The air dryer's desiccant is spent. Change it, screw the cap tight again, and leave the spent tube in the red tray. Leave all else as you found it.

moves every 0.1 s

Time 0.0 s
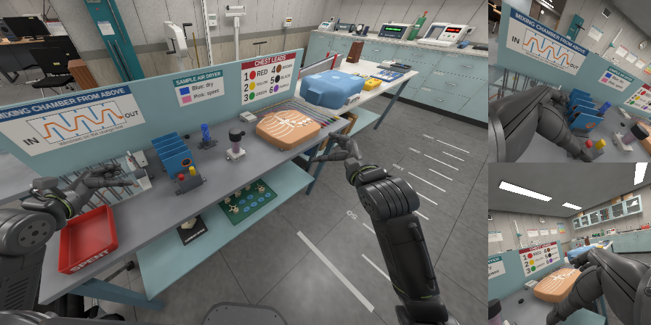C545 R558575344447545572564465569081t513490603i518589604m503590605r489590602l476588586e592616248 L417585327566540564572490431081t513510603i518411604m503411605r489410602l476412586e401610222

R500499499 L500499499
R500497499 L500497499
R500492499e500493500 L500492499e500493500
R500485499e500485499 L501484499e501485500
R500476498e500476499 L501476499e500477500
R501468498e501472502 L501468498e498472502
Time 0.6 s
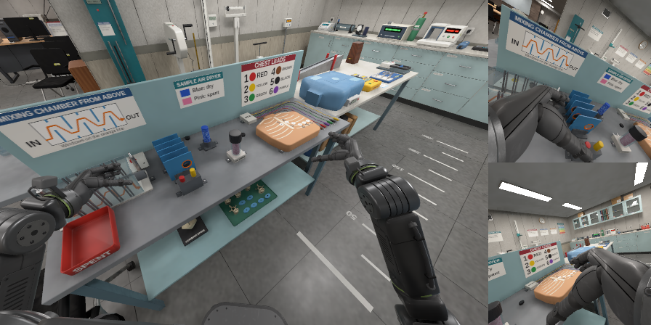C545 R558575344447545572564465569081t513490603i518589604m503590605r489590602l476588586e593616248 L417584327566540564572490431081t513510603i518411604m503411605r489410602l476412586e401610222

R501465498e501470505 L500465498e497470503
R500466499e501470504 L500466499e497470503
R500469499e500471502 L500469499e499471501
R500470499e500471500 L500470499e500471500
R501471499e500471499 L500471499e501471499
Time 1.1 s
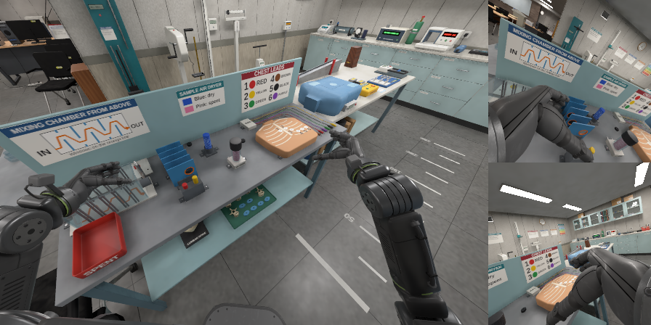C545 R558573344447546572564466569081t513490603i518589604m503590605r489590602l476588586e593615249 L417583327566540564572490431081t513510603i518411604m503411605r489410602l476412586e400610223

R501470499e500471499 L500470499e500470499
R501471499e500471499 L500471499e501470499
R500471499e500471499 L500471499e500470499
R500471499e500471499 L501471498e501471499
R500473498e499472497 L501473498e502472498
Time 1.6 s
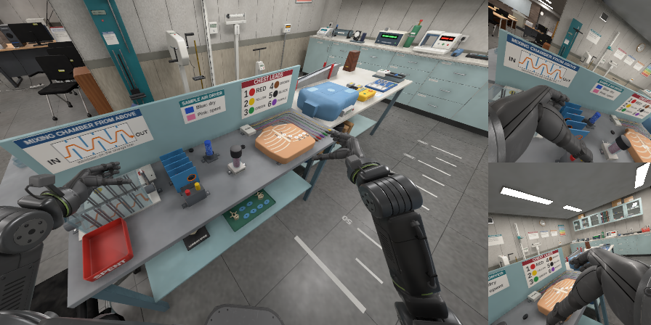C545 R558573344447545572564466569081t513490603i518589604m503590605r489590602l476588586e593615249 L416583327566540564572490431081t513510603i518411604m503411605r489410602l476412586e400610223

R500479498e499475494 L501478498e504475496
R500487498
hold
hold
hold
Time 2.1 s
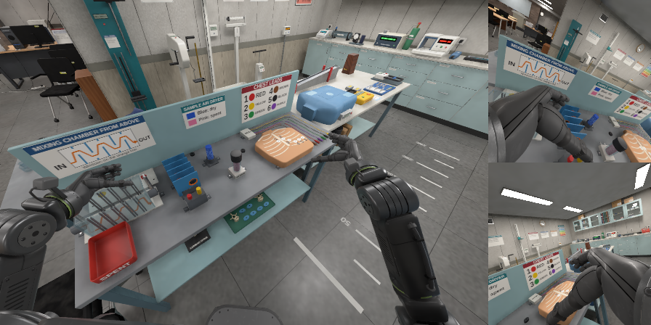C545 R558575344447546572564465569081t513490603i518589604m503590605r489590602l476588586e592616248 L417585327566540564572490432081t513510603i518411604m503411605r489410602l476412586e401610222

hold
B501499502
B504495509
R501499499 B509489520
B515482530
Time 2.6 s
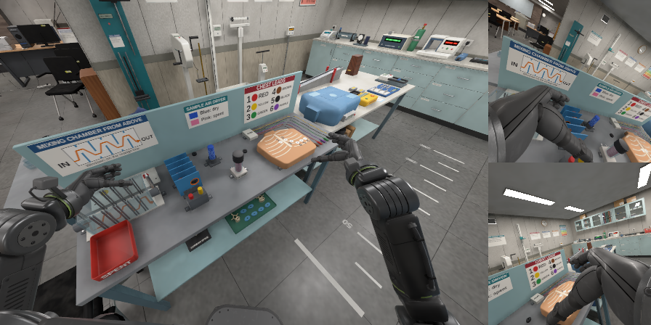C544 R558575344447545572564465569081t513490603i518589604m503590605r489590602l476588586e594616248 L417585327566540564572490431081t513510603i518411604m503411605r489410602l476412586e402610223

B520477540
B524472549
B528468557
B531465564
B535462571
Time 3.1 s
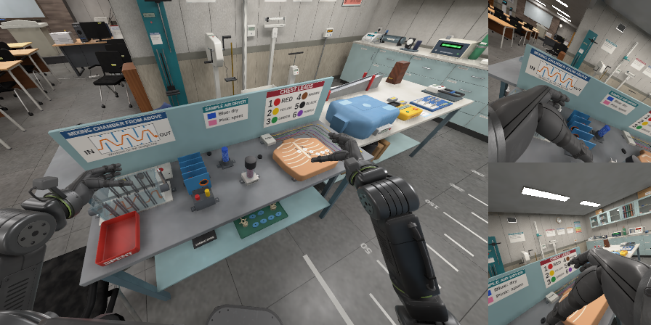C544 R558575344447545572564465569081t513490603i518589604m503590605r489590602l476588586e593616248 L417585327566540564572490431081t513510603i518411604m503411605r489410602l476412586e401610222

B538459576
B540457579
B540456581
B541456582
B541456581
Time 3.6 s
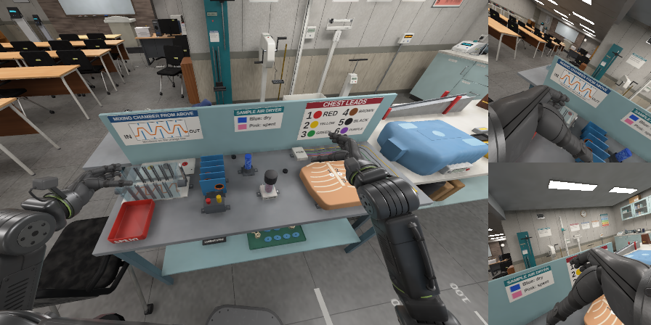C545 R558575344447545572564466569081t513490603i518589604m503590605r489590602l476588586e592616248 L416584327566540564572490431081t513510603i518411604m503411605r489410602l476412586e401610222

B540457579
B537459576
B535461572
B532464565
B529468558
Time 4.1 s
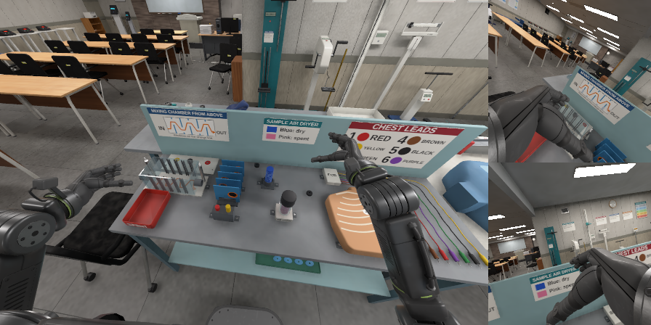C545 R558575344447545572564466569081t513490603i518589604m503590605r489590602l476588586e592616248 L416585327566540564572490431081t513510603i518411604m503411605r489410602l476412586e401610222

B525472550
B520477542
B515482532
B510488522
B505493511
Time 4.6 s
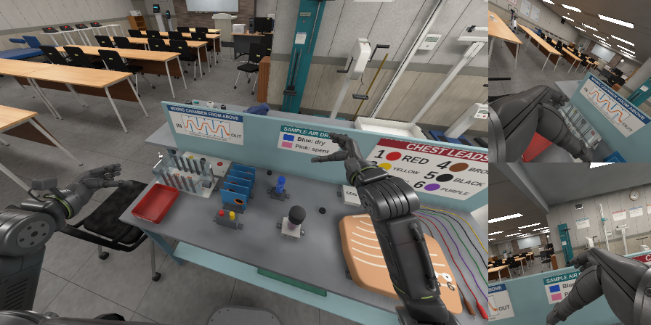C545 R558575343447545572564466569081t513490603i518589604m503590605r489590602l476588586e592616247 L416585327566540564572490431081t513510603i518411604m503411605r489410602l476412586e401610221

hold
hold
hold
hold
hold
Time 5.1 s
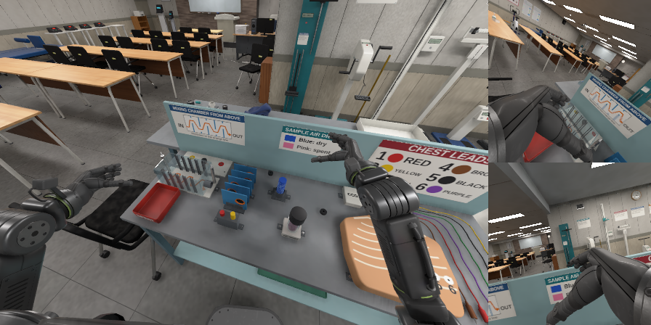C545 R558575344447546572564465569081t513490603i518589604m503590605r489590602l476588586e593616248 L417585327566540564572490431081t513510603i518411604m503411605r489410602l476412586e402610222

hold
hold
hold
hold
Lr500502500
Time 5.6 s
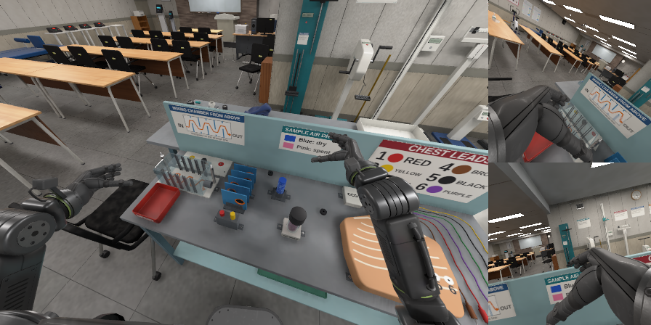C545 R558575344447545572564465569081t513490603i518589604m503590605r489590602l476588586e593616248 L417585327566540564572490431081t513510603i518411604m503411605r489410602l476412586e401610222

Li501500500m501500500r500521501l501508504
Li502500500r501546487l503534504
Lm502500500r502549465l506552486
Lr502532455l505543464
Ll503520464
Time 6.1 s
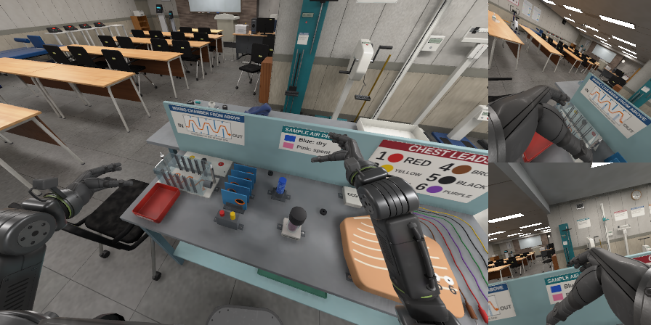C545 R558575344447545572564466569081t513490603i518589604m503590605r489590602l476588586e593616248 L417585327566540564572490431081t513510603i520411604m505411605r491465570l482465573e401610222

Ll500502478
Lr500500496l500500494
Ll501500498
R498497500501499499500 Ll500500498
R493491503504498496500 Ll500499498
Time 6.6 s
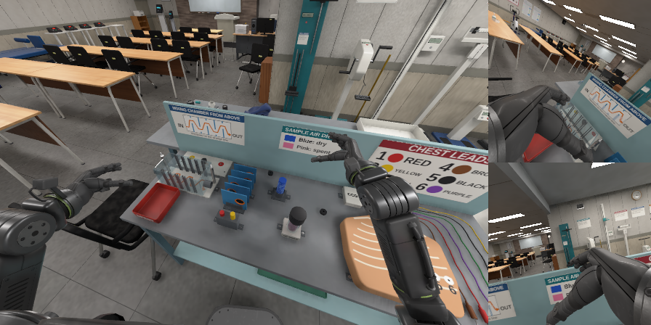C545 R558575344447545572563465569081t513490603i518589604m503590605r489590602l476588586e593616248 L417585327566540564572490431081t513511603i520411604m505411605r492467556l482468551e401610222

R486483508509495492500e506492514
R477474512514492487500e510487522
R467465515520489482500e514480529
R458459516525487476500e516474535
R449454515530485470500e518466540
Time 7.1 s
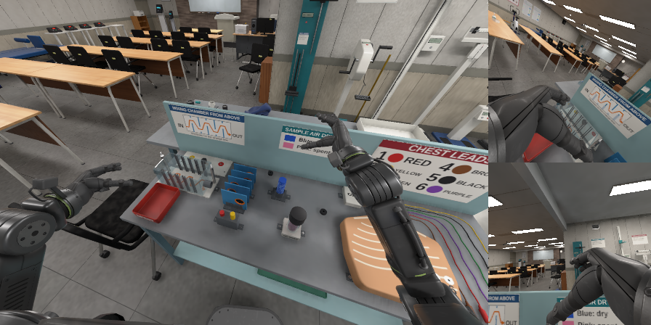C545 R547563350448541575545438565081t513490603i518589604m503590605r489590602l476588586e596611257 L417585327566540564572490432081t513511603i520411604m505411605r492467556l482467550e401610222

R443454512534483464500e521458542
R439457507537482458500e523449542
R439465502540481453500e525441539
R442477498542481448500e527434534
R448494496541479446500e526430528
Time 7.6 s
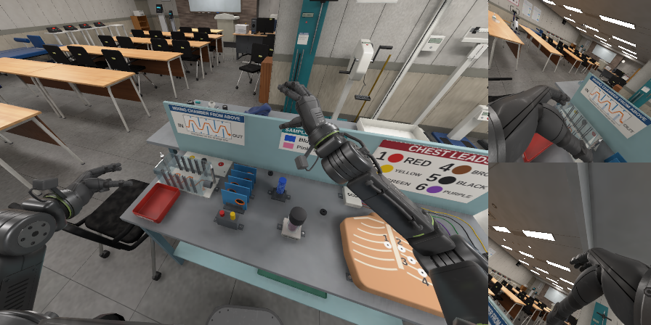C545 R523549353451531581483405526081t513490603i518589604m503590605r489590602l476588586e605592272 L417585327566540564572490432081t513511603i520411604m505411605r492467556l482467550e401610221

R454516493535476446500e524429521
R461541489524471450500e519433516
R469565484510468455500e512440513
R479586478494467460500e507448511
R494600472481469462500e503452510
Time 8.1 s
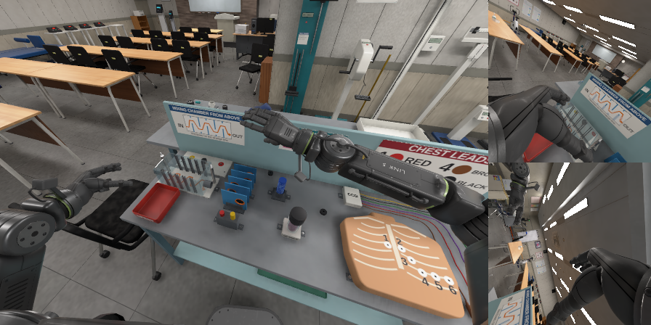C545 R509564349444541572432428488081t513490603i518589604m503590605r489590602l476588586e611568280 L417585327566540564572490431081t513511603i520411604m505411605r492467556l482467550e401610221

R512606469473474462500e501456508
R531602468469479462500
R549593469468485462500
R562582471469490463500
R569568473471495465500
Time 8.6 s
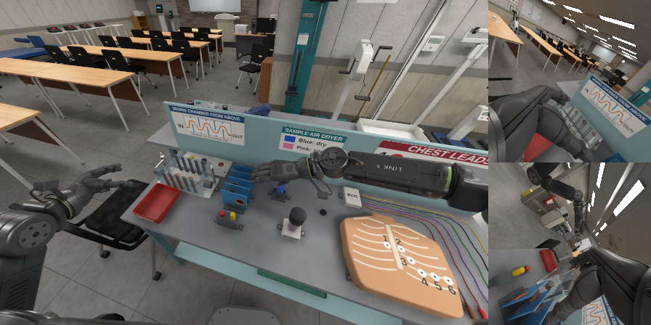C545 R522608335464589528407466487081t513490603i518589604m503590605r489590602l476588586e612554281 L417585327566540564572490431081t513511603i520411604m505411605r492467556l482467550e402610221

R570555476474499468500
R566541479478501471500e499474499
R557530482482502476500e498476499
R545519486486502482500
R530511490491502488500
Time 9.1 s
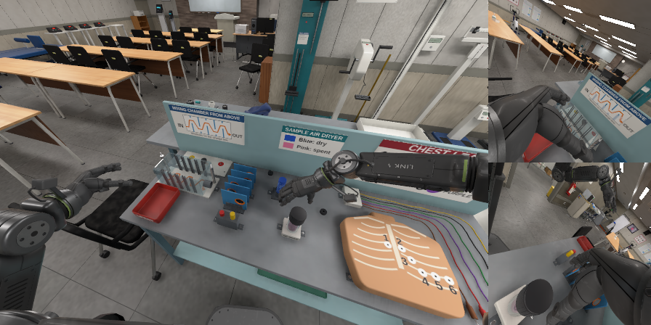C545 R546622327495600503400496493081t513490603i518589604m503590605r489590602l476588586e612543280 L417584327566540564572490431081t513511603i520411604m505411605r492467556l482467550e401610221

R516505494495501493500
hold
hold
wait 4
R500499498
hold
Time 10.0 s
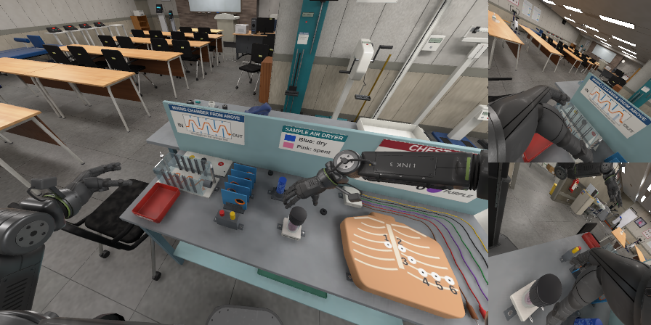C545 R549623326500600500400500494081t513490603i518589604m503590605r489590602l476588586e612542280 L417584327566540564572490431081t513511603i520411604m505411605r492467556l482467550e401610222

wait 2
Rt500505501i500495501m500495500r500495500l500497502
hold
Rt500504501i500495501m500495500r500495500l500497502
Rt500505501m500499500r500497500l500497502
Rt500515502i500493501m500497500
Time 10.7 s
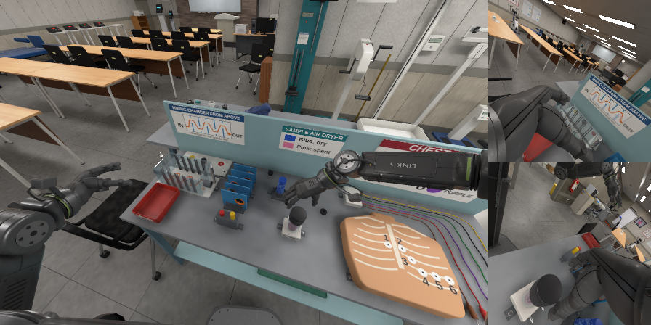C545 R549623325500600500400500494076t513495605i518583606m503584605r490584602l476584588e612542280 L417584327566540564572490431081t513511603i520411604m505411605r492467556l482467550e401610222

Rt500503501i500499500m500499500
Rt500510501i500495501m500496500
Rt500493498i500503499m500499500
hold
hold
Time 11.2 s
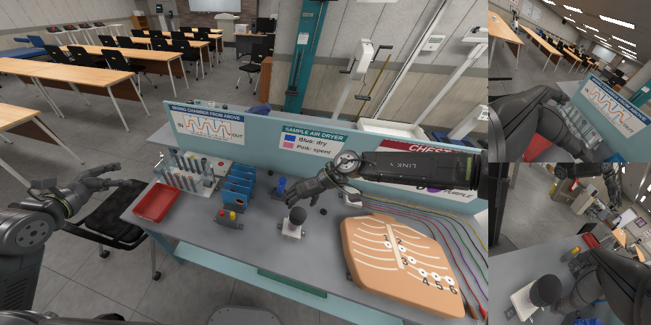C545 R549623325500600500400500494067t513502605i518580606m503581605r490583602l476583589e612542280 L417584327566540564572490431081t513511603i520411604m505411605r492467556l482467550e401610222

hold
Rt500499500
hold
R500501498t500501500i500499500r500499500
R501505498
R502513497e502513500
R502522496e502521501
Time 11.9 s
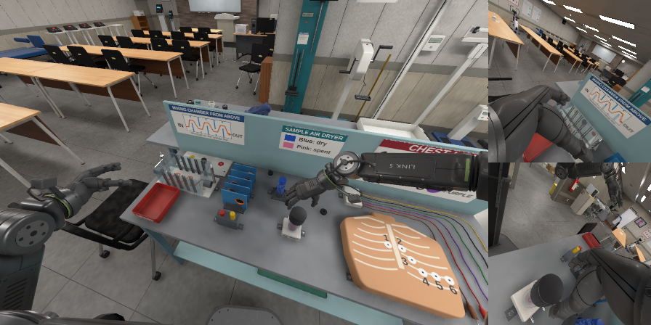C545 R549624325500600500400500494072t513497604i518581605m503582605r490582602l476583589e612543280 L417584327566540564572490431081t513511603i520411604m505411605r492467556l482467550e401610222

R502530495e503528500
R502534496e501528502
R502532497e498524503
R501525498e497517504
R500516498e498511502
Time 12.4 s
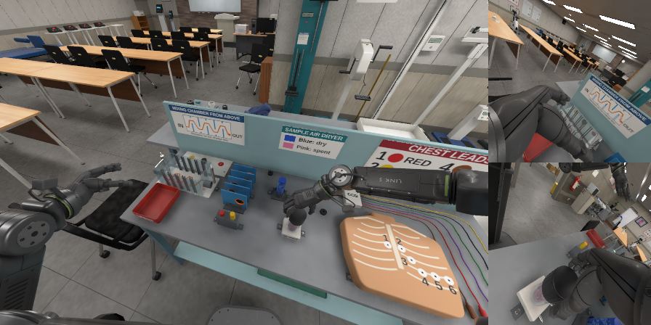C545 R550636324500600500400500494072t513497604i518581605m503582605r490582602l476583589e612552281 L417585327566540564572490431081t513511603i520411604m505411605r492467556l482467550e401610221

hold
R500503499
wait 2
R500500499
hold
Rt500506500i500494500m500495500r500495500l500498501 Lt500495501i500508501m500506500
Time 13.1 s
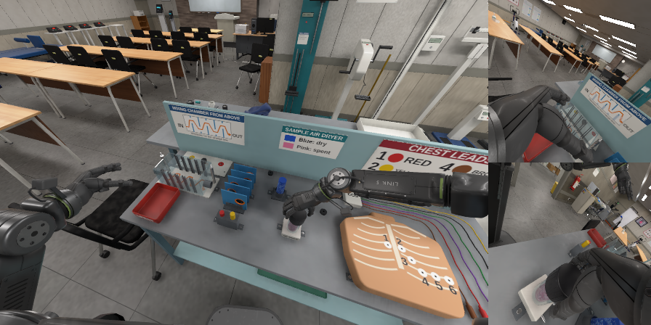C545 R550639324500600500400500494071t513498604i518581605m503582605r490582602l476583589e612554281 L417585327566540564572490431081t513510603i520412604m505411605r492467556l482467550e401610221

Lt500489501i500514501m500511500
Rt500506500i500495500m500495500r500495500l500497501 Lt500489501i500513500m500512500
Rt500506500i500494500m500495500r500495500l500496502 Lt500492500i500504500m500510500
Rt500506500i500494500m500495500r500495500 Lt500495500i500502500m500505500
Rt500505500i500495500m500495500r500495500l500494502 Lt500497500i500503500m500501500
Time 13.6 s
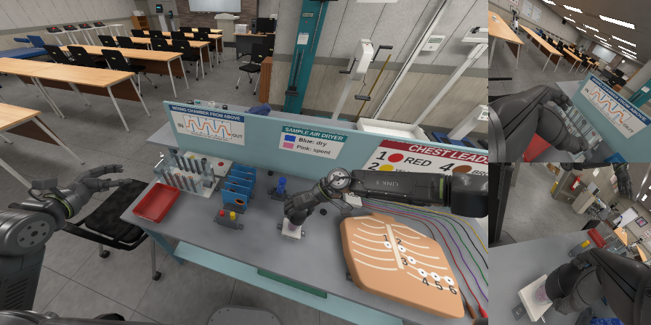C545 R550639324500600500400500494053t513507604i518573605m504573605r490573602l476577591e612554281 L417585327566540564572490431059t513497604i520425605m505425605r492467556l482467550e401610221

Rt500505500i500500501m500495500r500495500l501492501 Lt500487500i500508500m500505499r500500498l500500498
Rt499500500m500495500r500495500 Lt500496500i500501500m500502500r500499500l501500500
Rt500505500i500497500m500499500r500495500l500495500 Lt500501500i500498500m500500501
Rt501518498i500489499m500496499 Lm500498501r500500501l500500501
Rt502531494i500483498m500492499 Lm500499500
Rt502534492i499482498m500490498
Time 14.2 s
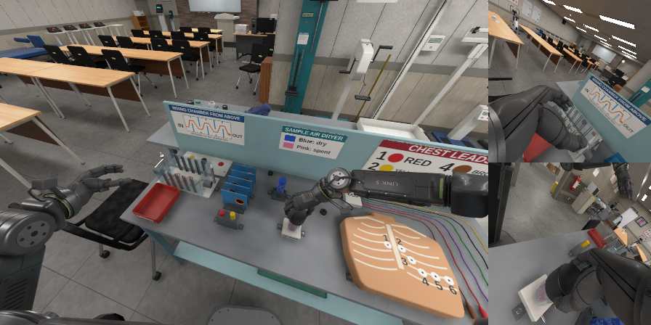C545 R550639324500600500400500494049t513510604i518572606m503571605r490566602l477568592e612554281 L417585327566540564572490431055t513494605i520427605m505426606r492466556l482467550e401610221

R500499499500496500500t502533491i499481497m500489498r500499500l500499500 L502500500
R499499499500489500500i499480497 L505502502500502500500
R499499499500474500500r500499500l500499500 L513506506499504500500
R499499499500455500500 L522510511498507501500
R499499499500439500500 L534515516497510501500
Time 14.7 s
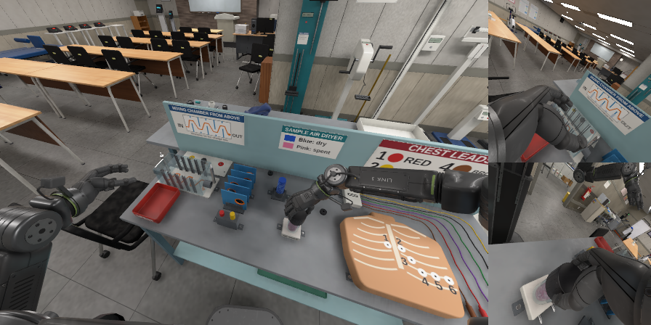C545 R550639324500600500404500473048t517511604i517572605m502570605r490565602l477567592e609555284 L420586329568541561570490429055t513494605i520427605m505426605r492466556l482467550e401610223

R499499498500429500500t497532491m502489498 L545518520496513502500
R499499498500425500500e451501539 L555520521496515504500
R499499498499423500500t496532491e443488540 L561520520496517506500
R500499498499423499500e439478539 L564520517496518507500
R500499498499423499500e437471533 L566520514496519509500
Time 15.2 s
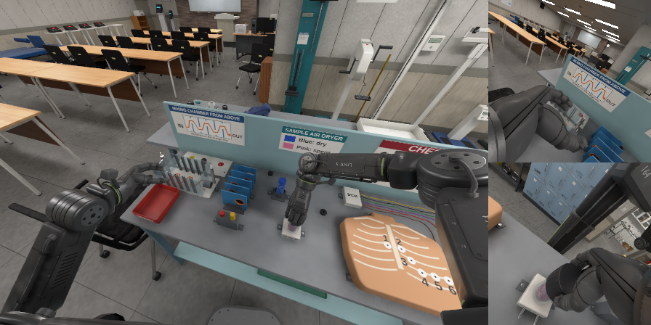C545 R549639324500600501459501409048t513510604i518572605m503571605r490565602l477567592e591555298 L438593335575546547557489419055t513494605i520427605m505426605r492466556l482467550e399611235

R500499498500423499500e439470527 L566520511496520511500
R500499498500423499500 L567519507497520513500
R501499498500424499500e456476513 L567519503498520514500
R501499498499424499500 L565519499499520515500
R501499498500424499500 L561519496500520516500
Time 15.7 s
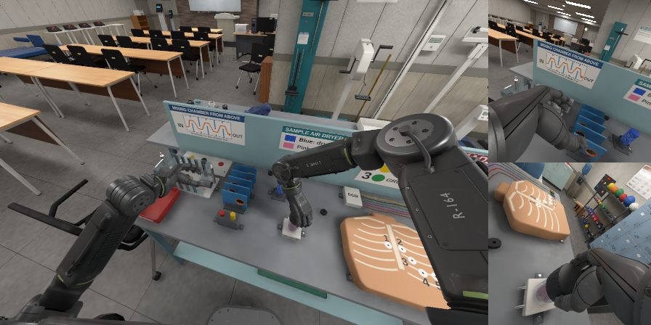C545 R550638324499600501564501423048t512510604i518571605m503571605r490565602l477567592e573544305 L467602338576561523534493406055t513494605i520427605m505426605r492466556l482467550e402612253

R501499498500423499500t502533491 L556520494500519517500
R501499498500423499500 L550519492501517517500e516500534
R502500498500423499500e500483497 L541517492501515516500e509494531
R502500498500423499500e512488495 L531514492502511513500e504492525
R502500499500423500500e526493492 L522510494501508510500
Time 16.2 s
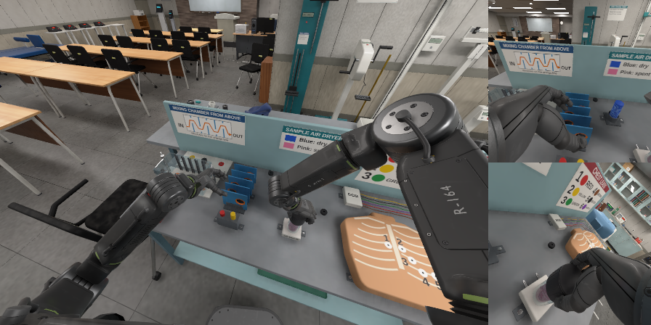C545 R550638324500600500599500515048t511510604i518571605m503571605r490565602l477567592e570536305 L485610336565576508514499401055t513494605i520427605m505426605r492466556l482467550e408612266

R502500498500424500500e544501487 L514507496501505507500
R501500498500424500500t504534491i499482498e561510480
R501500498500424500500e573516471
R501500499500424500500e579518461 L503500499
R501500499501429500500e575520455
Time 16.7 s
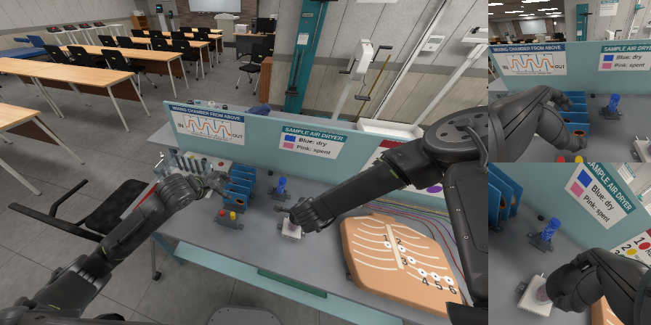C545 R549638324500600499539501592048t512510604i518571605m503570605r490565602l477567592e591539298 L487612335560580506509500400055t513494605i520427605m505426605r492466556l482467550e408611269

R501500499501438500500e564519455
R501500499502454500500e546514464
R501500499
R501500499501486501500
hold
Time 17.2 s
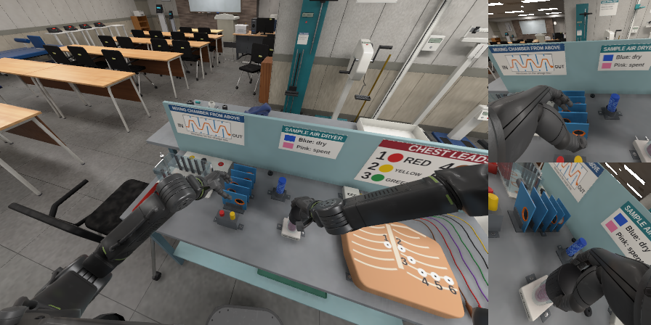C545 R549638324501600500482500598048t513510604i518571605m503570605r490565602l477567592e607544286 L487612335560580506509500400055t513494605i520427605m505426605r492466556l482467550e408611269

hold
hold
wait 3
L500499498
hold
hold
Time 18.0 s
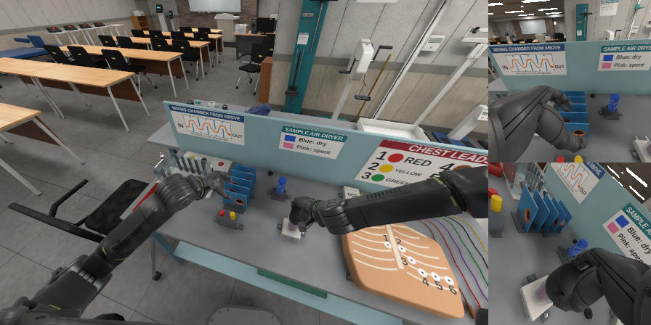C545 R549638324500600500480500598048t513510604i518571606m503570605r490565602l477567592e608544285 L487612335560580506509500400055t513494605i520427605m505426605r492466556l482467550e408611269

hold
Rt500526495i499486499m501492499
Rt500509499i500495500m500497500
Rt500499500i500501500m500501500r500501500l500501500
Rt500499500i500501500m500501500r500502500l500502500
Rt500499500i500502500m500502500r500503500l500503500
Rt500499500i500502500m500502500r500503500l500503500
Rt500494500i500505500m500505500r500507500l500506500
Rt499488500i500509500m500509500r500512500l500509498
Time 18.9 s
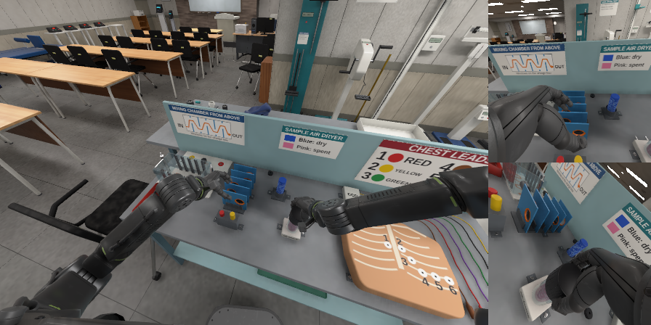C545 R549638324500600500480500598060t514504604i518577606m503575605r490572602l477574592e608544284 L487612335560580506509500400055t513494605i520427605m505426605r492466556l482467550e407611268

Rt499492500i500506500m500506500
Rt499497500i500502500m500502500l500504498
R499499499500502500500t500502500i500498500
R499499499500508500500e501509500
R499499499500518500500e502518500
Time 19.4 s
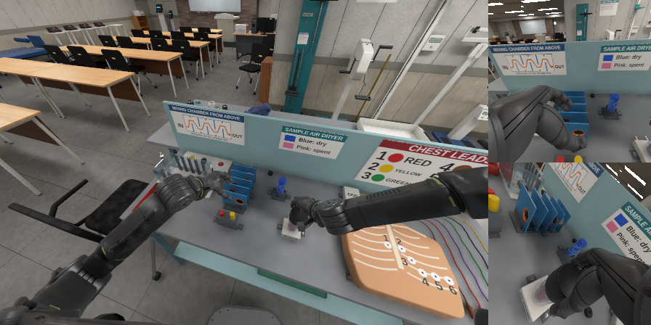C545 R549638324500600500484500599068t513499605i518580606m503579606r490580602l477577591e608544284 L487612335560580506509500400055t513494605i520427605m505426605r492466556l482467550e408611268

R500500499500536500500e500536502 Le501501500
R501500499500554500500
R500500498499566500500e464521532
R499500498499572500500e435485550 Le501499501
R499499499500574499500e417462554
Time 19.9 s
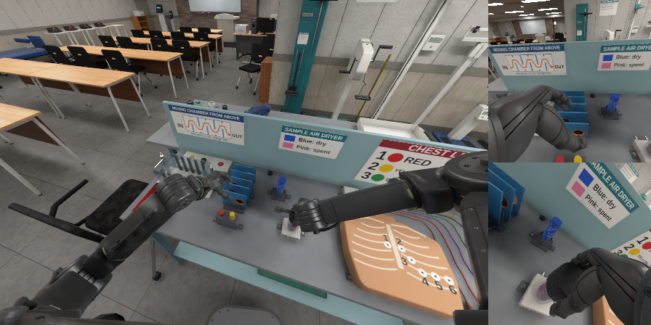C545 R549639324498600498555503583068t513499605i518580606m503579606r490580602l477577591e600553292 L487612335560580506509500400055t513494605i520427605m505426605r492466556l482467550e407611268

R500498500501576497500e414459546
R502496500501577496500e420465533
R502496499501577497500e435472521
R501496500501577498500e451483513
R500497500501577499500e471499508
